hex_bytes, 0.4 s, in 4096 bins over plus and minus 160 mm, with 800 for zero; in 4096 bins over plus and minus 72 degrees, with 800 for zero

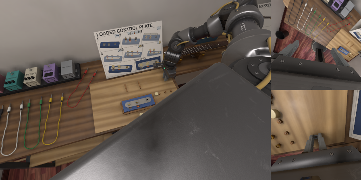R 198 710 498, 0 100 0, -27 0 96, 16. L -519 247 210, 0 100 0, 81 0 58, 110. Head -36 60. Camera 746, 0 87 50, 100 0 0

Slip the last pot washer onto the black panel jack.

7FD7FE751800800800DB38007FF800800800800000800800
